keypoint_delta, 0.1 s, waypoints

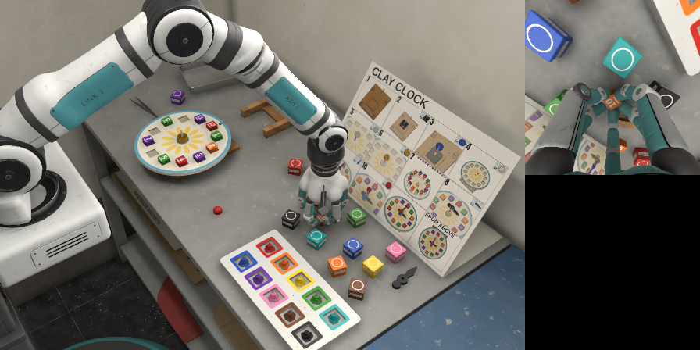R 104 1039 957, 0 100 0, -51 0 86, 21, tips 0 -20 146, 18 -6 146, 10 16 145, -10 15 146, -17 -5 146. Base. Camera 1838, -2 69 73, 100 3 0

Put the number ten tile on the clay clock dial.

R500499500492500515509500486t500512494i487505493m494488494r507487492l514504492 B500500500
